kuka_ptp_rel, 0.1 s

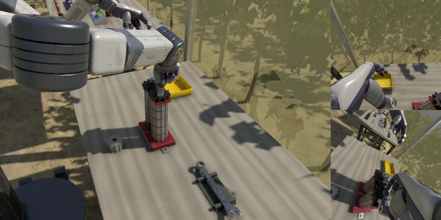R joints 96 58 -114 97 116 -41 -42, 544 -230 218, -1 -1 -100, 41 91 -1, 13, tips 18 27 106, 18 66 108, 6 43 74, -10 40 65, -21 39 58. L joints 34 16 -30 115 21 -87 68, 574 40 292, 15 -56 -82, -97 -26 0, 72, tips 15 -3 124, 24 -90 125, 6 -90 125, -10 -40 66, -21 -39 60. Torso joints 763. Base. Camera 274 -877 677, 32 73 -61, 92 -40 1

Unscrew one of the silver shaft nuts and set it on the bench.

R: PTP_REL {A1 2.25, A2 0.13, A3 -3.01, A4 2.41, A5 -7.86, A6 2.67, A7 12.96}
R: GRIP(13.0)
